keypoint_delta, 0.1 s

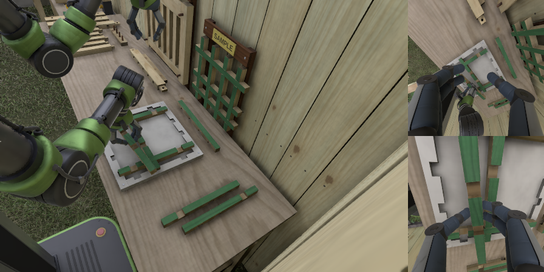R -193 649 562, 15 98 13, 76 -20 62, 16, tips 0 -16 144, 12 17 146, -12 17 146. L -152 378 805, 0 100 0, 99 0 -10, 40, tips 0 29 145, 12 -28 147, -12 -28 147. Base. Camera 721, 8 73 68, 99 -11 0

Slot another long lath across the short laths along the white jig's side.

R479500524483498486464510465t500519492i500483493m500484494 L500500500500500499500500499t500501500i500500499m500500499 B500500500
